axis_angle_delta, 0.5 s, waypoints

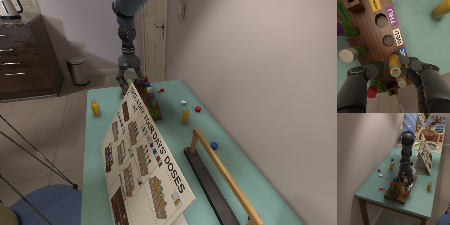R 677 41 95, -1 2 -100, -72 69 2, 25, tips 0 -24 176, 15 24 178, -15 23 178. Camera 337 -680 543, 51 59 -62, 79 -62 6

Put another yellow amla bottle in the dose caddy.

position: 0.0 0.0 -2.7; rotation: 0.53 0.84 0.09 0.6; gripper: 1.0; thumb: 0.0 1.5 -0.6; index: 0.0 -1.4 -0.5; middle: 0.0 -1.2 -0.4
